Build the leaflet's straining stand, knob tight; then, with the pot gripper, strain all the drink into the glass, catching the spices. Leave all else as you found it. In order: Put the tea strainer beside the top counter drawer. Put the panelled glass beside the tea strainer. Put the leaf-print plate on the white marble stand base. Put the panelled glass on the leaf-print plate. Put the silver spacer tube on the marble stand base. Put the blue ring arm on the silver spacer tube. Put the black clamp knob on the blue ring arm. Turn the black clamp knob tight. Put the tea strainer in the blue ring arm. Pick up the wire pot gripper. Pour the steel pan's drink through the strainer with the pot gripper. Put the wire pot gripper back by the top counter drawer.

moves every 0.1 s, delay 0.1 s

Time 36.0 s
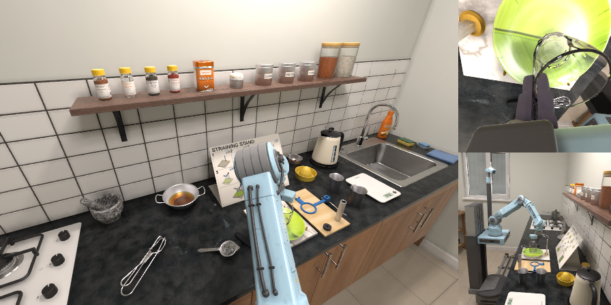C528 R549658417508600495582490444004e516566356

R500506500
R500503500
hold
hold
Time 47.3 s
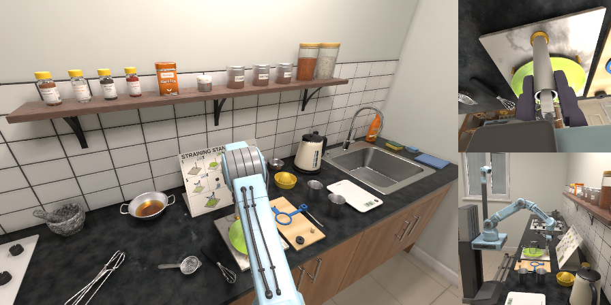C528 R507654423505599489589500545023e507568355

hold
R500500500500500500500
hold
R500500500
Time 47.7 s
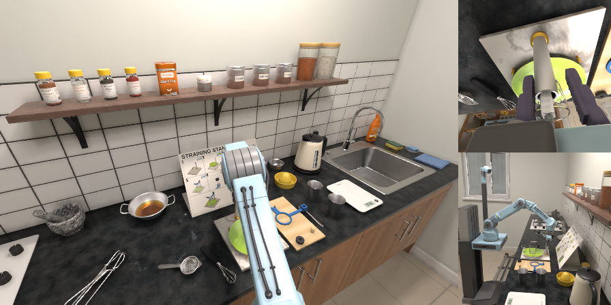C528 R507654423505599489590500544036e507568356

hold
hold
R499490499
R498479499
R498466499
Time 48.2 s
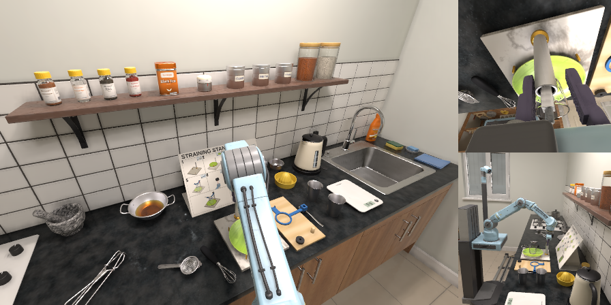C528 R507651423505599489590500544036e507567355

R501460500500501500500
R514462503501507499500
R529473506503515498500
R544493510504523497500
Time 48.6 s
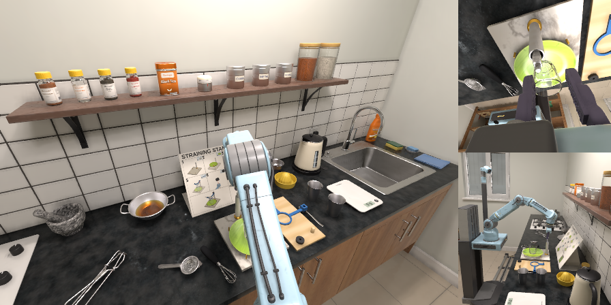C528 R511636424506599490593498537036e509561351

R552510512505527496500
R557521513506530497500
R556523512507530498500
R555523512507529499500
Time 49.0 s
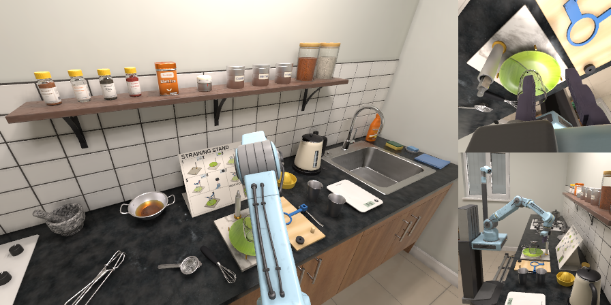C528 R533640428507600495600493497036e516563354

R554524513507529499500
R555524513507529498500
R555524512507529498500
R555524512507529499500
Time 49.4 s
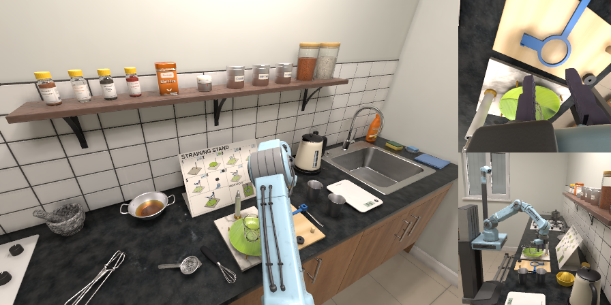C528 R557651434509600502588493454036e525571360

R555524512507529499500
R552522512506527499500
R548520511506525499500
R538516508505520499500
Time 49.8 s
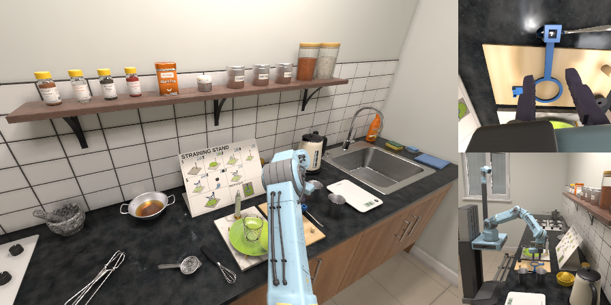C528 R580661439512599507562498421036e536583366

R525511505504513499500
R512505503502506499500
hold
hold
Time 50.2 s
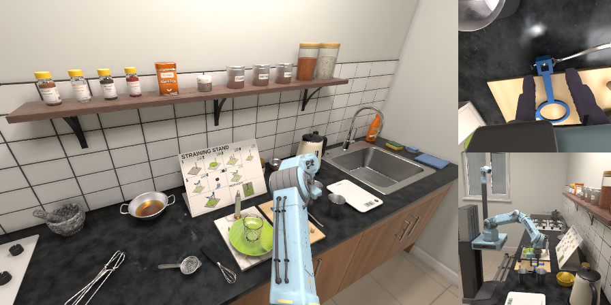C528 R589665441515598509547501412036e542591368

R499500500500500500500
R499502500
R499511501
R498520501
R498523501
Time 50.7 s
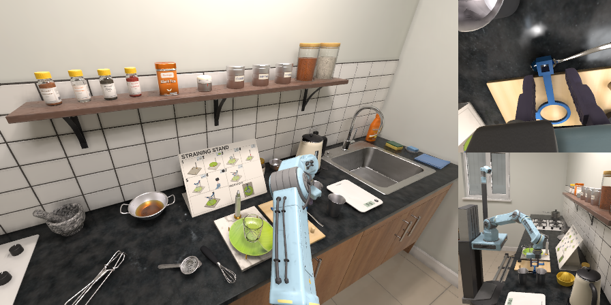C528 R589665441515598509547501412036e542592369

R499520500
R501516498
R502510497
R501505498
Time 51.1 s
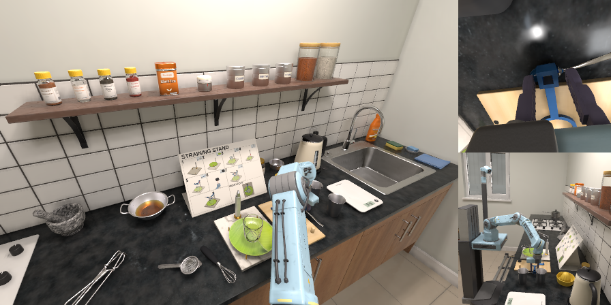C528 R588675441515598509547501412036e542596370

hold
hold
hold
R500500500499500500464
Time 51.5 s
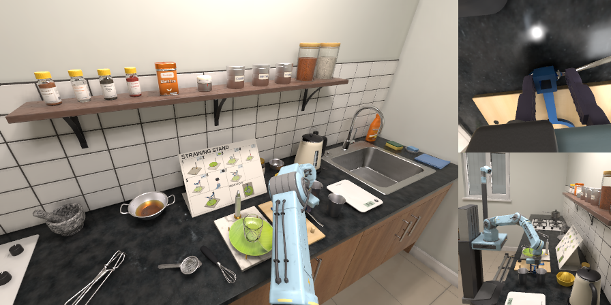C528 R589676440515598509547501412036e542596370

hold
hold
hold
hold
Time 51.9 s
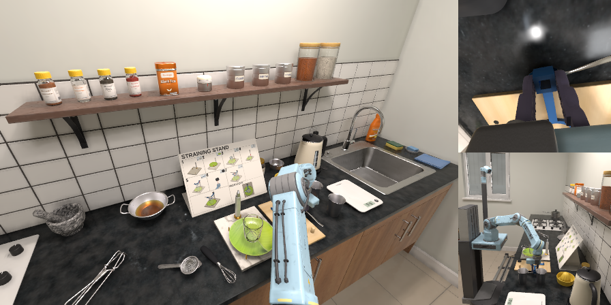C528 R589676440515599508547500412024e542597370

hold
hold
hold
R500487500
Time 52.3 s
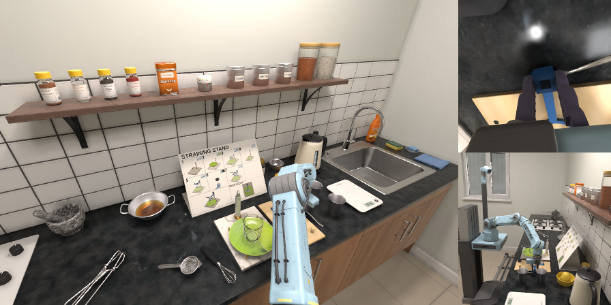C528 R589676440515599508547500412023e542597370

R497474499500498500500
R481465496500490500500
R464464493500481500500
R452465491499475501500
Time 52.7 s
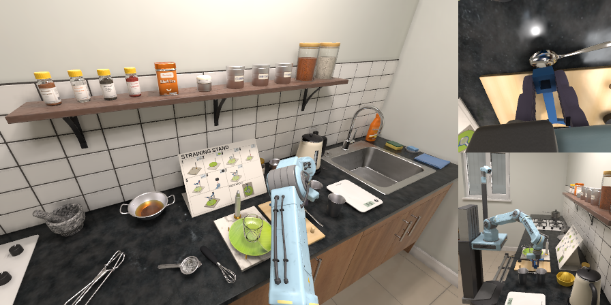C528 R583666439514598510556500417023e540589368

R449467490499472501500
R448469490499472501500e476463480
R446469489498472501500
R445468489498471501500
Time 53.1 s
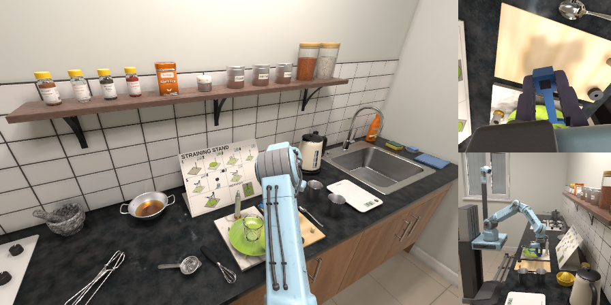C528 R561652435508599514585500447023e529571360

R446469489499471501500
R446473489499471501500
R444476489500470501500
R442479489501469501500
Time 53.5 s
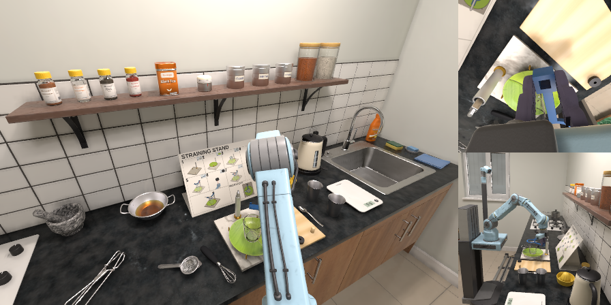C528 R538639430501599514599501488023e522558351

R442482488502469500500
R443486488502469500500
R449491490502473500500
R467503494501482500500
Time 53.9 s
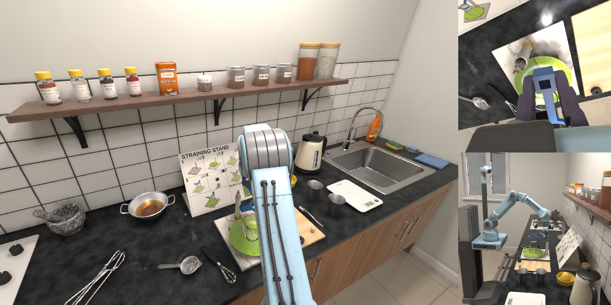C528 R513632425494598516594500534023e517551343

R487513497500493500500
R497513499
hold
R500500500500500500500
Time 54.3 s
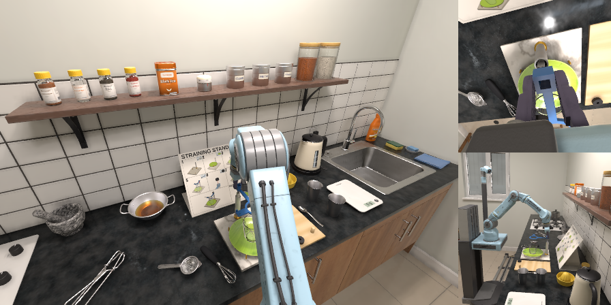C528 R507636424492598516590500544023e515551342

hold
hold
R499503499499500500500
R498507498498500500500
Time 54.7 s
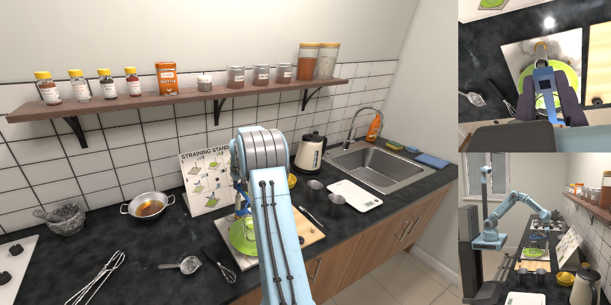C528 R507636424492598516590500544023e515551342

R499509499
R500507499
R500506500
R500506500
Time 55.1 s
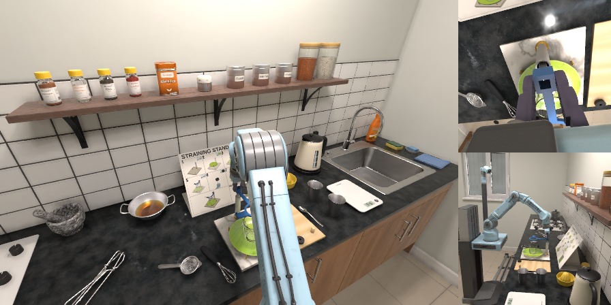C528 R507639424492599515590501544023e515552344

R500506500
R500505499
R500504500
hold
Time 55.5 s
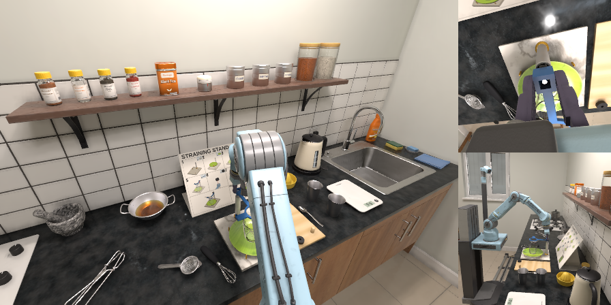C528 R507642424492599514590501544023e515553344

hold
hold
R500500500
R500502500
R500505500
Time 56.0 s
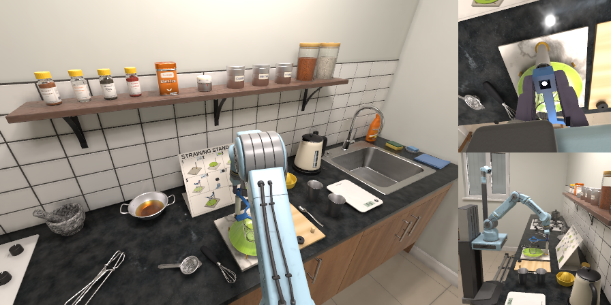C528 R507642424492599515590501544023e515553345

R500508500
R500509500
R500507500
hold
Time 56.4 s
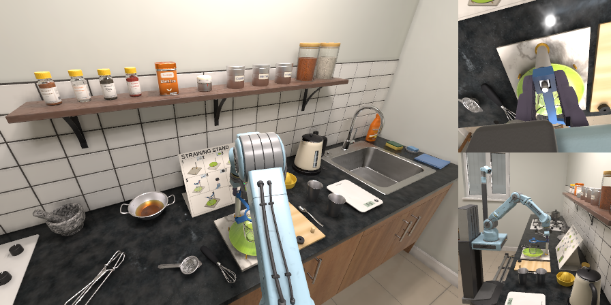C528 R507645424492599514590501544023e515554346

hold
R500501500500500500523
hold
hold
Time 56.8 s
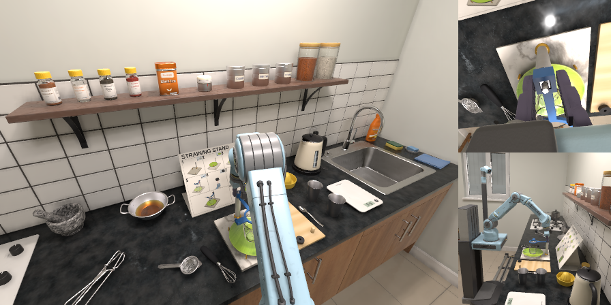C528 R507645424492599515590501544030e514554346

hold
hold
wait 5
R501500501
hold
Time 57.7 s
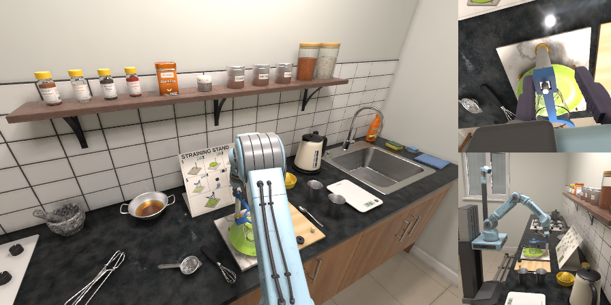C528 R507645424492599515590501544047e515554346

hold
R500490500
R501480498
R512471492500498499500
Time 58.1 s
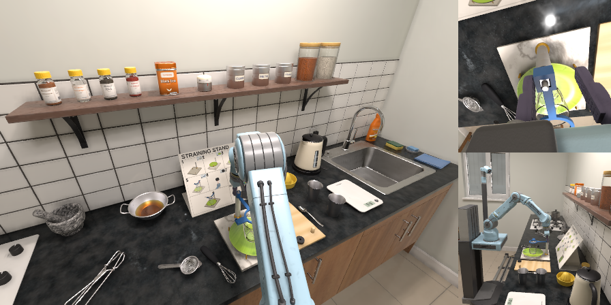C528 R507643424492599514590501544047e515554345

R526471485499495498500
R540487478497493498500
R548507473497492497500
R551520472497492497500
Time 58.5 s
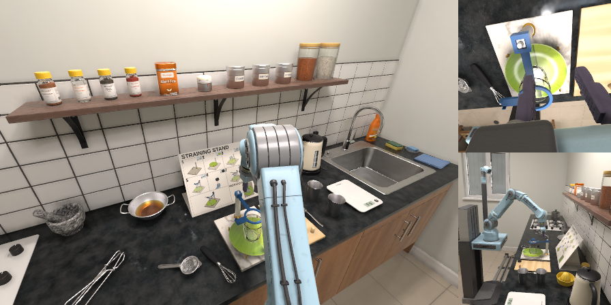C528 R519635416494599512586500551047e520547339

R551524472497492497500
R550527473497492498500
R549529473497492498500
R547531474497492498500
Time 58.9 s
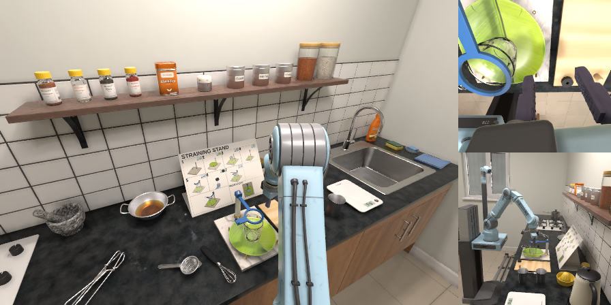C528 R541646404496600507579499561047e531545337

R546532475497492498500
R545532476497493498500
R541529477498494498500
R532523482498495498500
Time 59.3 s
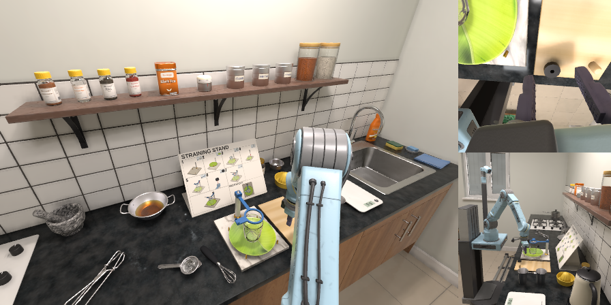C528 R561659393498600502571500570047e543548339

R522515488499496498500
R510507494
R503502498
hold
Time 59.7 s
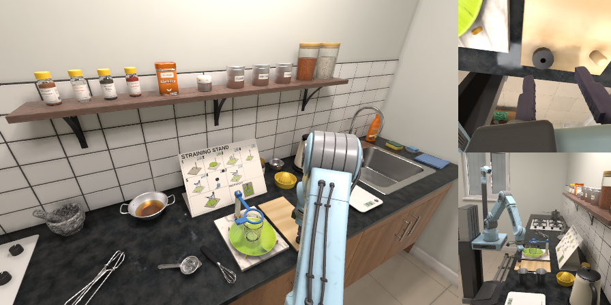C528 R568665389500600501568499573047e549551340

hold
R498501501499505500500
R496504501499509500500
R496515499499507500500
R497524498499504500500
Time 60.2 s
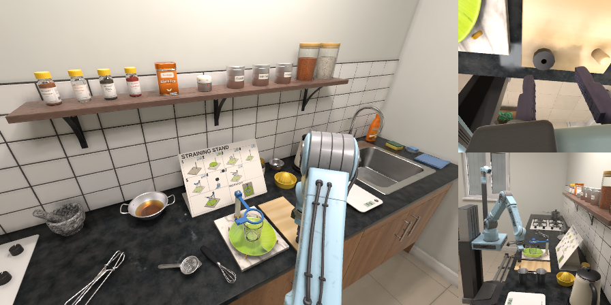C528 R568666389500600500573500569047e548552341

R498524499
R499519499
R501513500
R502509502
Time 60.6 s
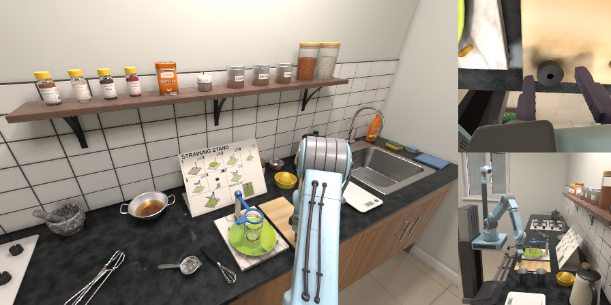C528 R567675388500600499575501566047e549557346

R501504502
R501501501
hold
hold
